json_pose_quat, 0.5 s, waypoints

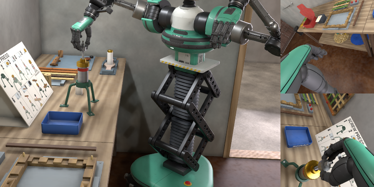R 604 -187 1095, 0 1 -100, 100 -7 0, 22, tips 12 24 124, 24 62 125, 6 61 125, -10 42 56, -22 41 51. L 418 396 1198, 0 0 -100, -100 0 0, 96, tips 15 12 123, 21 -106 124, 4 -106 125, -13 -107 122, -28 -104 102. Base. Camera 1637 1010 1472, -73 -59 -35, -65 76 5
{"right": {"position": [0.604, -0.187, 1.095], "rotation": [0.006, -0.731, -0.683, -0.004], "gripper": 0.022, "thumb": [0.012, 0.024, 0.124], "index": [0.024, 0.062, 0.125], "middle": [0.006, 0.061, 0.125], "ring": [-0.010, 0.042, 0.056], "little": [-0.022, 0.041, 0.051]}, "left": {"position": [0.418, 0.396, 1.198], "rotation": [0.000, -0.707, 0.707, -0.001], "gripper": 0.096, "thumb": [0.015, 0.012, 0.123], "index": [0.021, -0.106, 0.124], "middle": [0.004, -0.106, 0.125], "ring": [-0.013, -0.107, 0.122], "little": [-0.028, -0.104, 0.102]}, "base": [0.000, 0.000, 0.000]}

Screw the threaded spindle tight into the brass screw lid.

{"right": {"position": [0.602, -0.183, 1.096], "rotation": [0.000, -0.926, -0.377, -0.005], "gripper": 0.008, "thumb": [0.018, 0.037, 0.122], "index": [0.022, 0.054, 0.123], "middle": [0.006, 0.054, 0.123], "ring": [-0.010, 0.044, 0.055], "little": [-0.021, 0.041, 0.052]}, "left": {"position": [0.418, 0.397, 1.198], "rotation": [0.000, -0.707, 0.707, 0.000]}, "base": [-0.001, 0.000, 0.000]}
